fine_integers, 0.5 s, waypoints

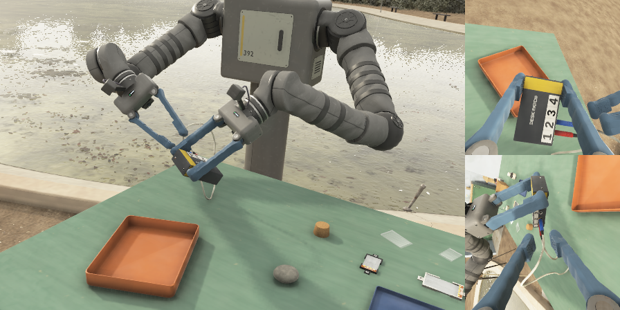R 611 14 200, 6 83 -56, 46 -52 -72, 26. L 685 97 187, 64 -52 -57, -46 -85 25, 59. Camera 1339 522 533, -83 -41 -39, -46 88 6
61050,1370,20041,-21265,-4802,-3325,2600,68533,9683,18664,24070,-4439,11295,5899

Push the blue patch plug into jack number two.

60863,-5440,21657,-21193,-4764,-3411,2527,76376,7628,15979,28452,-3040,8410,4918
